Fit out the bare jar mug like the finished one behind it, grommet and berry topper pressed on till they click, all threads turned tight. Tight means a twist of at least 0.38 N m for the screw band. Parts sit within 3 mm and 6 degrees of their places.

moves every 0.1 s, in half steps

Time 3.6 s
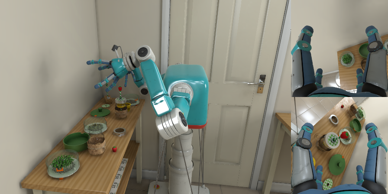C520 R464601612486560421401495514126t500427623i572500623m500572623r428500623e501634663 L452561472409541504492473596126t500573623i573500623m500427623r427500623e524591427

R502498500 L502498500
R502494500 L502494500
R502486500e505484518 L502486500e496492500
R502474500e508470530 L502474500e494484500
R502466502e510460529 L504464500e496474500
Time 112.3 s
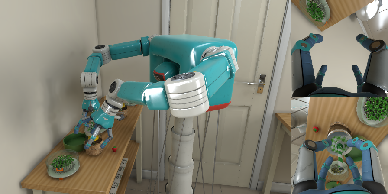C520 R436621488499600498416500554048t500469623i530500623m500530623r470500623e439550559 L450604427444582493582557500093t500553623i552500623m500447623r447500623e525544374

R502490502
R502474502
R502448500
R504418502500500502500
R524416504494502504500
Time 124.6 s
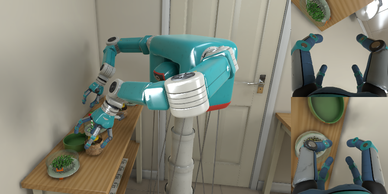C520 R418615538447583485429467562045t500471623i529500623m500529623r470500623e451544614 L450604427444582493582557500093t500553623i552500623m500447623r447500623e525544374

R476510530504496502500e509490515
R487504513e502496504
hold
hold
hold
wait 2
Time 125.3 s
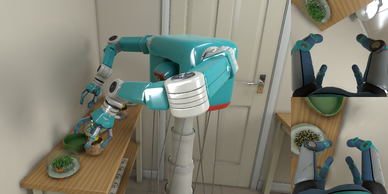C520 R415617542447583485428465560045t500471623i529500623m500529623r470500623e452542615 L450604427444582493582557500093t500553623i552500623m500447623r447500623e525544374

hold
R504496500
hold
hold
hold
R500498500
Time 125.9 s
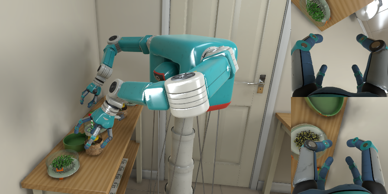C520 R415617542447583485428465560045t500471623i529500623m500529623r470500623e452542615 L450604427444582493582557500093t500553623i552500623m500447623r447500623e525544374

hold
hold
hold
hold
hold
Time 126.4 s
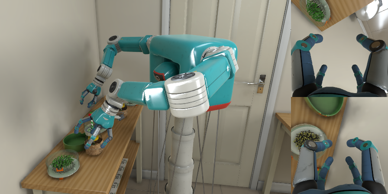C520 R415617542447583485428465561045t500471623i529500623m500529623r470500623e452542615 L450604427444582493582557500093t500553623i552500623m500447623r447500623e525544374

done
